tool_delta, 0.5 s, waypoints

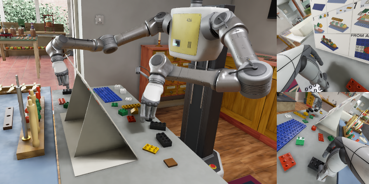R -378 375 1091, 14 99 6, 38 0 -92, 15, tips 16 29 122, 18 72 124, 7 47 81, -11 44 71. L 36 368 723, -15 99 2, 15 0 99, 15, tips 16 -29 122, 18 -73 123, 7 -47 80, -11 -44 71. Base. Camera 414, 2 33 94, 100 -5 0

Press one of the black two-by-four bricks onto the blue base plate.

R500500500500500500501t500499500i500500500m500500500r500500500 L445524490500501501500t500500500i500500500m501500499r499500500 B500500500
